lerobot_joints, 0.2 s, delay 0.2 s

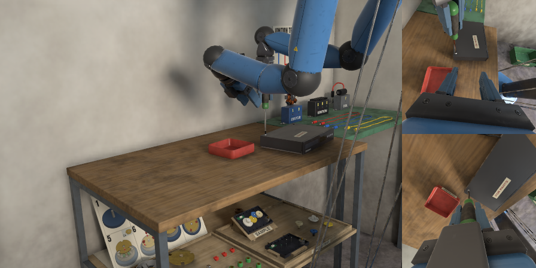R joints -17 20 90 0 -110 53, 527 -75 199, 0 0 -100, -59 -81 0, 30. L joints 2 5 100 46 -102 99, 461 71 207, 0 -70 -71, -100 0 0, 50. Torso joints 795. Base. Camera -465 1035 427, 76 -61 -24, -63 -77 -4
{"right_j1.pos": -17.4, "right_j2.pos": 19.9, "right_j3.pos": 89.6, "right_j4.pos": 0.0, "right_j5.pos": -109.8, "right_j6.pos": 53.3, "right_grip.pos": 32, "left_j1.pos": 1.8, "left_j2.pos": 4.5, "left_j3.pos": 100.3, "left_j4.pos": 46.0, "left_j5.pos": -101.8, "left_j6.pos": 99.1, "left_grip.pos": 54, "t1.pos": 795.0, "forward.pos": 0.0, "left.pos": 0.0, "turn_left.pos": 0.0}

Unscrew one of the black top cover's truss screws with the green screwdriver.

{"right_j1.pos": -17.5, "right_j2.pos": 19.7, "right_j3.pos": 89.3, "right_j4.pos": -0.2, "right_j5.pos": -109.3, "right_j6.pos": 1.1, "right_grip.pos": 0, "left_j1.pos": 1.8, "left_j2.pos": 4.6, "left_j3.pos": 100.2, "left_j4.pos": 46.0, "left_j5.pos": -101.8, "left_j6.pos": 99.1, "left_grip.pos": 54, "t1.pos": 794.7, "forward.pos": 0.0, "left.pos": 0.0, "turn_left.pos": 0.0}
